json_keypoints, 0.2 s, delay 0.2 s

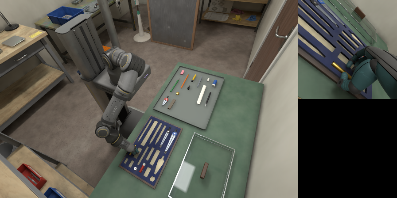R 346 -339 15, 0 5 -100, 100 -5 0, 7, tips 15 25 90, 15 54 92, 5 37 62. Base. Camera 628 -493 799, -37 49 -79, 87 49 -11
{"arm": {"points": [346.0, -345.7, 134.5, 332.7, -338.6, 14.7, 359.8, -340.0, 14.7], "thumb": [14.6, 25.5, 90.2], "index": [15.1, 53.7, 91.9], "middle": [5.4, 36.9, 62.1]}, "base": [0.0, 0.0, 0.000]}

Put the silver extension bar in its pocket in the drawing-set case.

{"arm": {"points": [354.8, -306.2, 160.8, 339.5, -305.1, 40.8, 369.7, -306.8, 40.8], "thumb": [14.6, 23.5, 90.1], "index": [15.1, 55.7, 90.9], "middle": [5.4, 37.0, 62.2]}, "base": [0.1, -0.1, 0.000]}
